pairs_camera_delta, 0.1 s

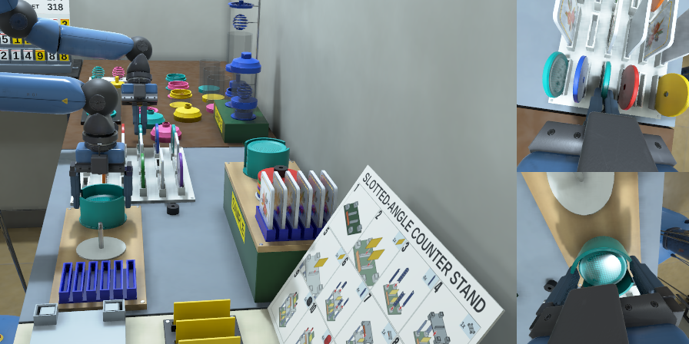R -326 60 1397, -5 93 37, -99 0 -15, 94. L -318 -114 1796, 5 99 -14, -98 2 -19, 8. Base. Camera 630, 5 -93 -37

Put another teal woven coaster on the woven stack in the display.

R: position x=+0 y=-3 z=-1 rotation rx=+0.0 ry=+0.0 rz=-0.1 grip=+1 | L: position x=+0 y=-3 z=-1 grip=-8 | base forward=+0 left=+0 turn_left=+0.0
